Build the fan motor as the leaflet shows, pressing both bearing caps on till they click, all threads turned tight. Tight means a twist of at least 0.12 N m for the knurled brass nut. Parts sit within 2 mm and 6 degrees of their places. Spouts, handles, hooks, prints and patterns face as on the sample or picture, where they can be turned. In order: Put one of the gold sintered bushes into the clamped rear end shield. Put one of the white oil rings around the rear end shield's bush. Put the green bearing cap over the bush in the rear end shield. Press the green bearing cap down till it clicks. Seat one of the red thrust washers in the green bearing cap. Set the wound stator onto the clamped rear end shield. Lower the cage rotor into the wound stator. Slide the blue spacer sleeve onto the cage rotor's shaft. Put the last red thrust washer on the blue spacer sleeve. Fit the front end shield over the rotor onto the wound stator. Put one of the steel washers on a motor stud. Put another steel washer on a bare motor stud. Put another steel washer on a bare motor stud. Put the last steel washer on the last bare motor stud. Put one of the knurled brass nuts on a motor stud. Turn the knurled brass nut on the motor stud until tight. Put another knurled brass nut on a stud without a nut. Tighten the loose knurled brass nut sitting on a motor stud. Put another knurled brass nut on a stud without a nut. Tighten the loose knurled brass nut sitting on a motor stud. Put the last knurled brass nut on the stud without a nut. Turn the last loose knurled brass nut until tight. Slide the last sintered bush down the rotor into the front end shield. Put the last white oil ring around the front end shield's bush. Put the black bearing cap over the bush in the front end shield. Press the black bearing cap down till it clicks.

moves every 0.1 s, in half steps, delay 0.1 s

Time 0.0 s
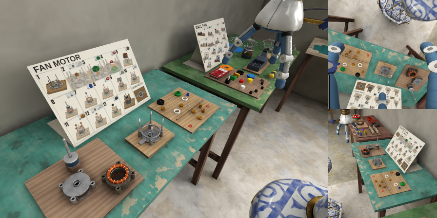C538 R564544353500600499423500436142t500418647i571541647m429541647e611479286

hold
B503500500
B509499500
B518498500
B527497500
B534496500
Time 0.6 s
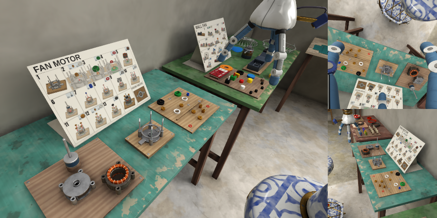C538 R561544357500600499423500436142t500418647i571541647m429541647e609479289

B539495500
B542495500
B543495500
B541495500
B537496500
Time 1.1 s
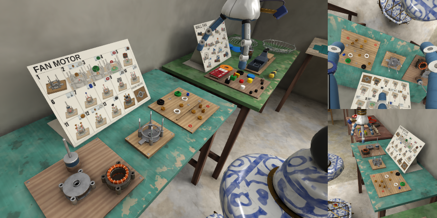C538 R549544376500600499423500436142t500418647i571541647m429541647e597479307

B531496500
B523497500
B515498500
hold
hold
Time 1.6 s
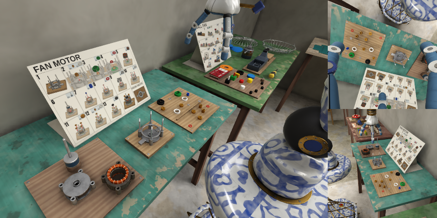C538 R542544387500600499423500436142t500418647i571541647m429541647e589479320

hold
hold
hold
R504512508500502500500t500505500i495497500m505497500
R509528516500506500500t500511500i491495500m509495500
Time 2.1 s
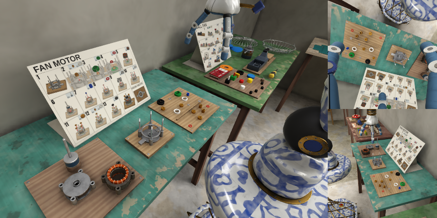C538 R543545387500600499423500437142t500419647i570540647m431540647e589479321

R513548526500508500500t500511500i490494500m510494500
R520562534500512500500t500509499i491495499m509495499
R524574539500514500500t500507500i491495500m509495500
R525582544502514501500t500505500i490495500m510494500
R525588544502514501500t500506500i490494500m510494500
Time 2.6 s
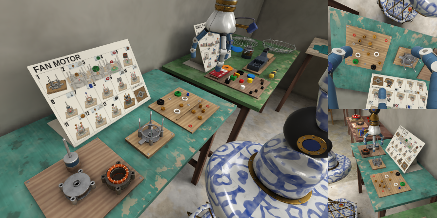C538 R547560396500600498417499444114t500434647i555532647m445532647e584479325

R526590543503514500500t500507500i490494500m510494500
R523590540503514500500t500508500i490494500m510494500
R521590539503514500500t500508500i490494500m510494500
R521592539502514501500t500508500i490494500m510494500
R520592538500512500500t500508500i490494500m510494500
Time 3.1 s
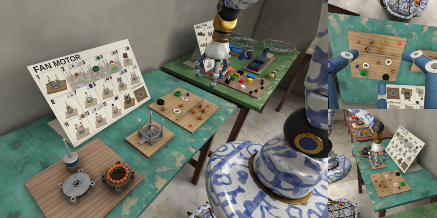C538 R554588408500600499410499457080t500446647i539523647m461522647e572484340

R519594535501510498500t500509500i489494500m511494500
R517594531503510500500t500510500i489494500m511494500
R514590525502508501500t500512500i489494500m511494500
R511584520502506501500t500512500i494496500m505497500
R507570515502506501500t500512500i495497500m505497500
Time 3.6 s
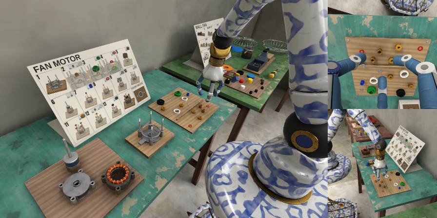C538 R558613416500600499407500465047t500462647i524514647m476514647e564493358

R504556508t500513500i497498500m504498500
R502540504t500503499i495497498m506497498e487520522
R500528500t500513495i482489491m518489491
R500514500t500504500i499500500m500499500
Rt500509498i492495497m508495497
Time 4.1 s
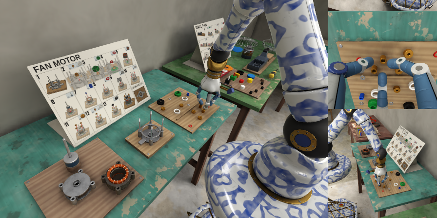C538 R559623417500600499406500466017t500478644i512507643m488507643e562498364

Rt500496502i509505504m491505504
Rt500498501
Rt500496502m492505503
Rt500499501
hold
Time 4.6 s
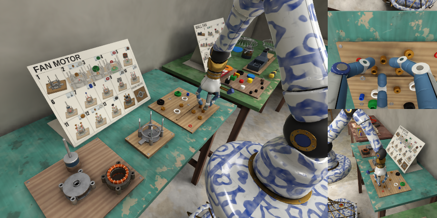C538 R559623417500600499406500466031t500476646i520511646m480511646e562498364

hold
R498516499t500501500m501500500
R496532499
R497532500500502500500
R500520500
R500510497
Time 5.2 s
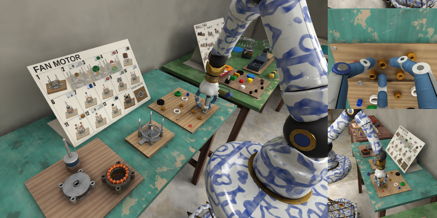C538 R559629417500600499406500467031t500476647i521512646m480512647e561501367

hold
R500500500
hold
Rt500503500i498499500m502498500
Rt500505500i496498500m504497500
Rt500505500m504497500
Rt500505500i496498500m505498500
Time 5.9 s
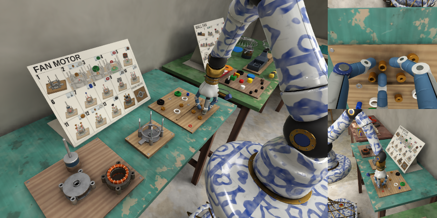C538 R559630417500600499406500467025t500480647i519511647m482510647e561502368

Rt500505500i496498500m505498500
Rt500505500i496498500m505498500
Rt500505500i496498500m505497500
Rt500505500i496497500m505497500
Rt500501499i499499499m502498499
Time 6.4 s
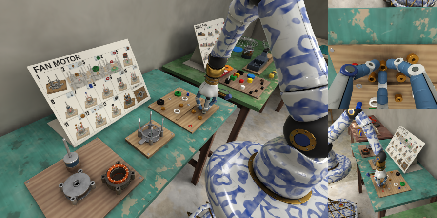C538 R559630417500600500406500467013t500487647i514508647m488507647e561501367

Rt500504497i494497496m506496496
Rt500506496i491495495m509495494
hold
Rm508496496
hold
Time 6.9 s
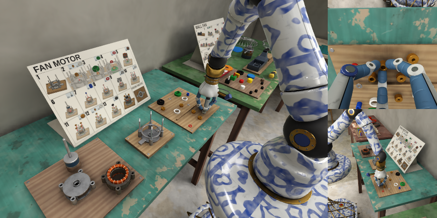C538 R559630417500600499406500467011t500487646i513507646m489506646e561502368

hold
hold
R497486498
R492470494
R477460481
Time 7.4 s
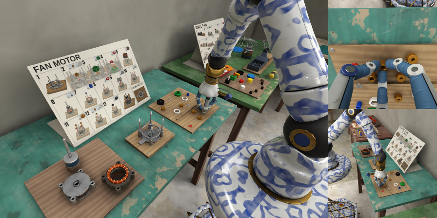C538 R558628416500600500406500467011t500487646i513507646m489506646e561500365

R460454470
R444450458
R431448452
R426450446498500499500
R423454443
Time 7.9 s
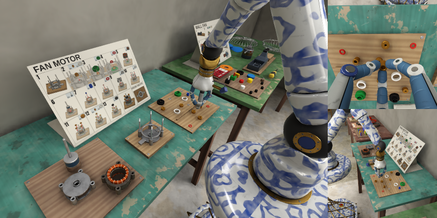C538 R544615406500600500406500467011t500487646i513507646m489506646e558492350

R421460442e485484445
R420464444
R418470443498500499500
R419474441
R418484440
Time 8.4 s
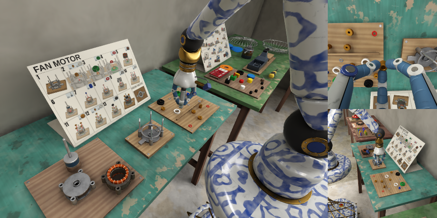C538 R523605390502600500406501467011t500487646i513507646m489506646e555488337

R415494440497498500500
R421512442
R426528448
R443546460
R459562471
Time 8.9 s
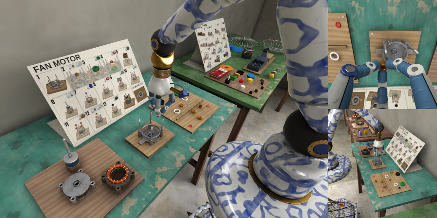C538 R502607375502600499406502466011t500487646i513507646m489506646e545493333

R479564485e458530505
R490556493
R500542497
R502528501
R502514501m508497496
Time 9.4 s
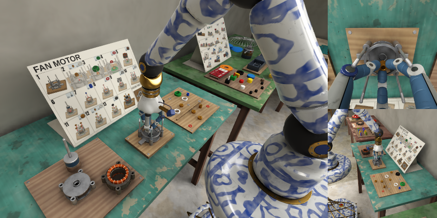C538 R498622372502600498406501466011t500487646i513507646m489506646e537499336

hold
hold
hold
R503508500
R505516496498500499500
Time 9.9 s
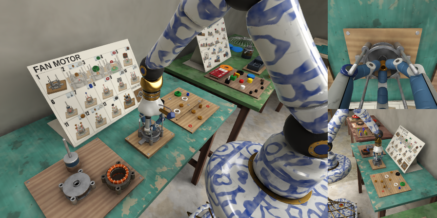C538 R498623372502600498406501466011t500487646i513507646m489507646e536500336

R504512498
R501504498
hold
hold
Rt500504498i493496496m505497497
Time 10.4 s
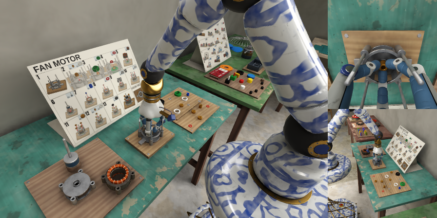C538 R498625371502600498406501466011t500487646i514507646m490507646e536500337

Rt500501499i498499499m502499499
Rt500499500i501500500m499500500
Rt500499500i501501500m499501500
Rt500498500i501501500m498501500
Rt500498500i501501500m498502500
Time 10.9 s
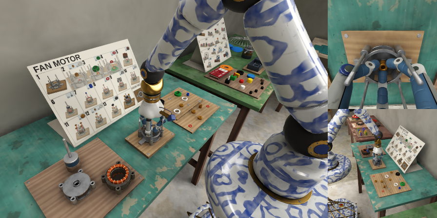C538 R498625371502600498406501466014t500486646i515508647m489507646e536500337

Ri502501500m498502500
Rm497502500
Ri502502500
hold
R500498500m497502502
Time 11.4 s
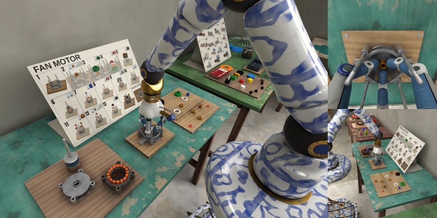C538 R498625371502600498406501466017t500484646i516509646m488508645e536500337

R499496502
R500496500m497501502
Ri499500500
Ri498499500
Rm499500500
Rm500500499
R499496502t500498500i501500500m498501499
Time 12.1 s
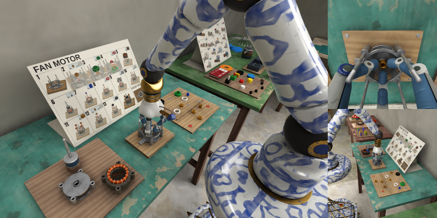C538 R498625371502600498406501466018t500484646i516509646m486509647e536500336

R499482502t500491500i507504500m492504500
R500464500t500486500i511506500m488506500
R503442500
R503426502m494503500
R508430510
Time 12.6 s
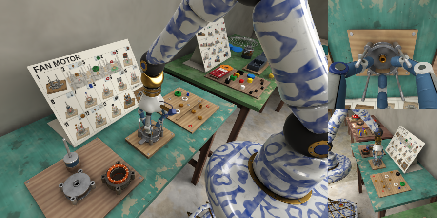C538 R498615371502600498406501466042t500471646i525514646m475515646e542494333

R514442522
R529464545
R545484565502500501500
R556504581e505504531
R560520586
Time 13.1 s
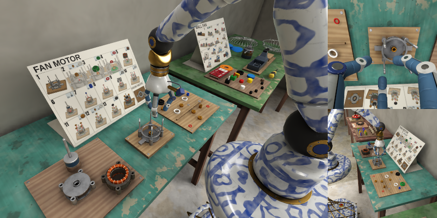C538 R504604381501600498406501466045t500470646i526515646m474515646e548491335

R558534585
R559542583502500501500
R554546577
R549548569
R539546556503500500500
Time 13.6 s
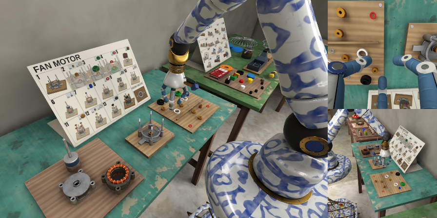C538 R521615405500600498406500466045t500470646i526515646m474515646e548499353

R529542542
R516534526
R508524513502500501500
R505512503
R503504500
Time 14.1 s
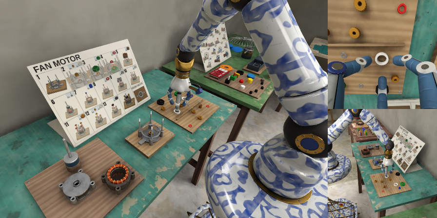C538 R527624413500600499406500466045t500470646i526515646m474515646e547503360

hold
hold
R500516500
R500532500
R500532500
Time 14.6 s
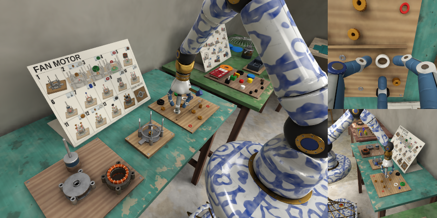C538 R527627413500600499406500466045t500470646i526515646m474515646e547504361

R500522500
R500510500
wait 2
Rt500502500i498499500m502499500
Rt500504500i496498500m504498500
Rt500504500
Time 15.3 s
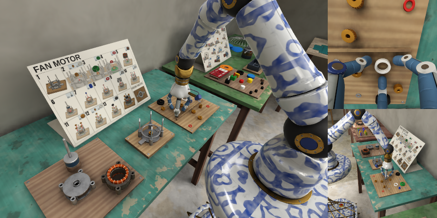C538 R527631413500600499406500466043t500471646i526514646m474515646e546507363

Rt500504500i496498500m504498500
Rt500504500i496498500m504498500
Rt500504500i496498500m504498500
Rt500504500i496498500m504497500
Rt500504500i496498500m504497500
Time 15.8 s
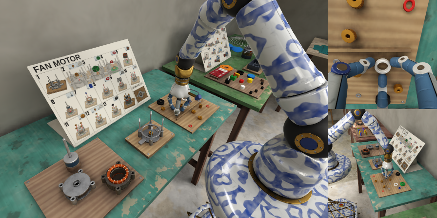C538 R527631413500600499406500466030t500477646i520511646m480512646e546507363

Rt500504500i496498500m504497500
Rt500502499i497498498m503498498
Ri496498498m504498498
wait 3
R500498500
R500494500
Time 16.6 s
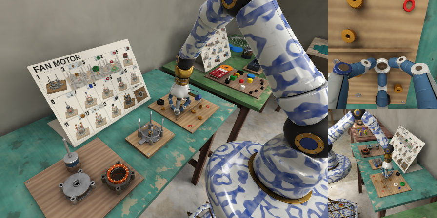C538 R527631413500600499406500466027t500478646i518511646m482511647e546507363

R500492500
R500492500
R498490499
R496480492
R491468484e498482472
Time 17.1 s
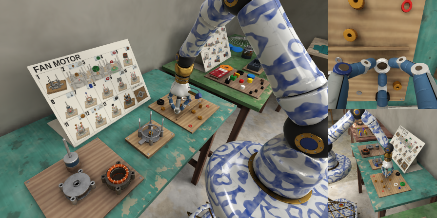C538 R526628413500600499406500466027t500478646i518511646m482511647e546505361

R479454468
R466444451
R456440437498500499500
R450442428
R446446420497500498500
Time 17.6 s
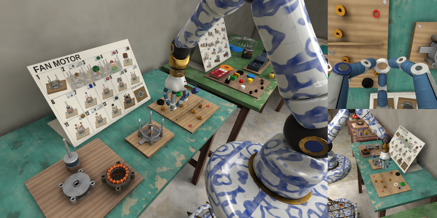C538 R517613399500600499406500466027t500478646i518511646m482511647e547496347

R444452419
R443462418
R444472419498500499500
R450488428
R458508441498500499500e478506472
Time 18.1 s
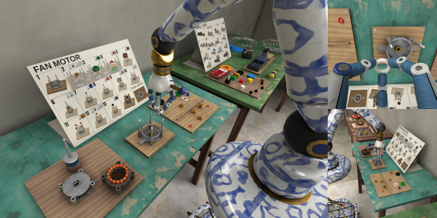C538 R503604379502600499406501466027t500478646i518511646m482511647e548491335

R472534460
R484552477498500499500
R492560490
R497560498i497498499
R500548500
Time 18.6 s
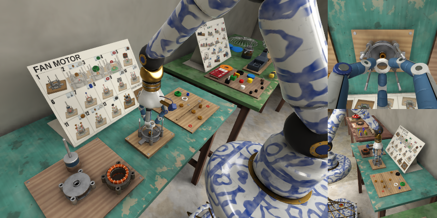C538 R498618371503600498406502466027t500478646i519511646m482511647e539497334

R502530501
R502514501
hold
hold
hold
R500508500
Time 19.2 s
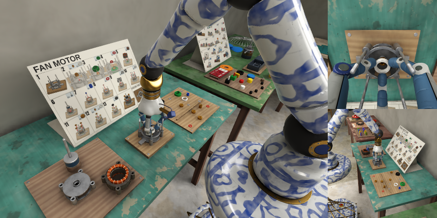C538 R498622371503600498406502466027t500478646i519510646m482511647e537499335

R500514497
R500510497
hold
hold
Rt500501499i498499499m502499499
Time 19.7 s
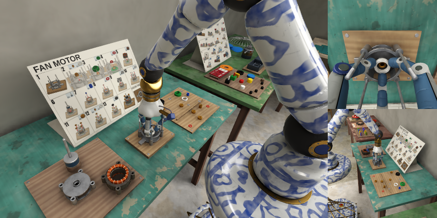C538 R498624371503600498406502466027t500478646i519510646m482510646e536500335

R502498501t500501500i499500500m500499500
R502496501t500499500i501501500m499501500
R500494500t500498500i502501500m498501500
Rt500497500i502501500
Rt500497500i503501500m498502500
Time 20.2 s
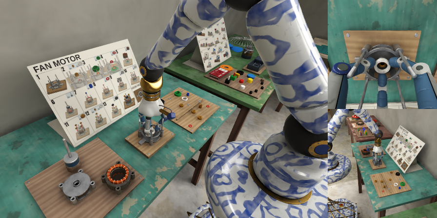C538 R498623371503600498406502466031t500476646i520511647m480511647e536499335

Ri503502500m497502500
hold
Rt500499500
R500496500t500498500i501501500m497501500
R500484500
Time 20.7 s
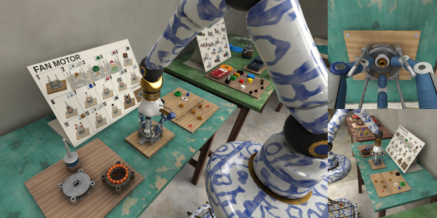C538 R498623371503600498406502466036t500474646i523513647m478513646e536499335

R500468503t500499500m498501500
R502446504
R505432511
R510428527
R518434547
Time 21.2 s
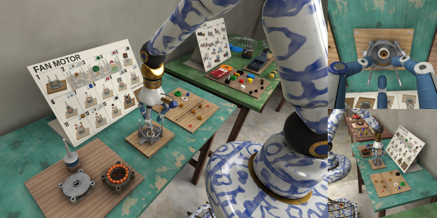C538 R499608374502600498406502466039t500472646i524514647m476514646e544493333

R529448567500500500500
R535464583
R538482592e500510534
R538496595502500501500
R538506592
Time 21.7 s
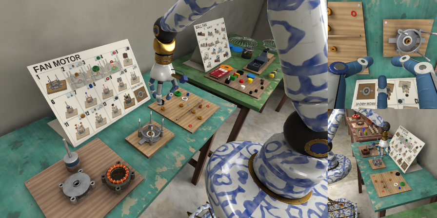C538 R507600393502600497406501466039t500472646i524514647m476514646e548493339

R539512594
R539520594
R538524592
R536526591
R537530590503500502500
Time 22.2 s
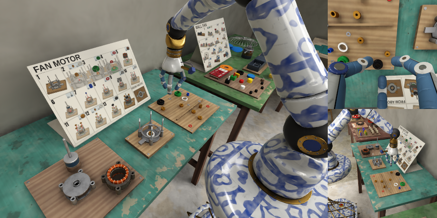C538 R518606421502600497406501466039t500472646i524514647m476514646e546503358

R536534589
R535536586e500552559
R533540579
R530540572
R525536559
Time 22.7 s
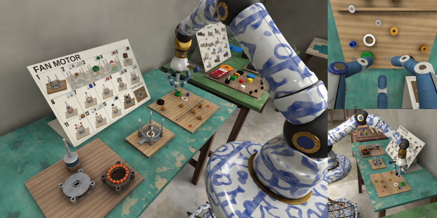C538 R527616444501600498406500466039t500472646i524514647m476514646e548517375

R518532544
R510526527
R504520515
R501512506
hold
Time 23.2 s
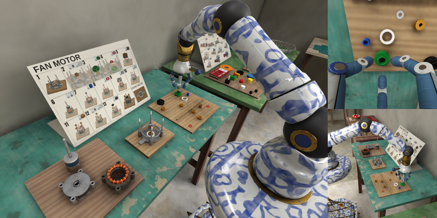C538 R530622451500600499406500466039t500472646i524514647m476514646e549524380

hold
hold
R500516500502500501500
R497532500
R497532500
R500522500
